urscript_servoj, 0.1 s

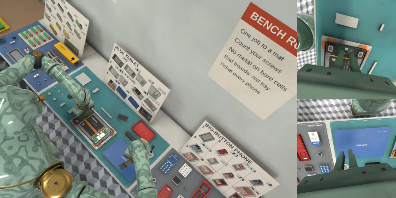R joints 101 70 -109 121 109 -90 69, 403 -324 86, 0 0 -100, -16 99 0, 13. L joints 85 26 -100 108 101 -95 23, 411 74 28, 0 0 -100, 100 -1 0, 18. Torso joints 296. Base. Camera 57 -499 1282, 48 27 -84, 68 -72 15
servoj([1.7682, 1.2171, -1.8945, 2.1075, 1.9024, -1.5745, 1.2044]) # right
rq_move(224) # right
servoj([1.4884, 0.4526, -1.7442, 1.8918, 1.7707, -1.6509, 0.3991]) # left
rq_move(214) # left
set_torso([0.296])
set_base([0.000, 0.000, 0.0000])

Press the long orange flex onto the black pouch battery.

servoj([1.7688, 1.2154, -1.8940, 2.1042, 1.9049, -1.5752, 1.2027]) # right
servoj([1.4747, 0.4473, -1.7487, 1.8782, 1.7543, -1.6438, 0.3933]) # left
set_base([0.000, 0.000, -0.0003])
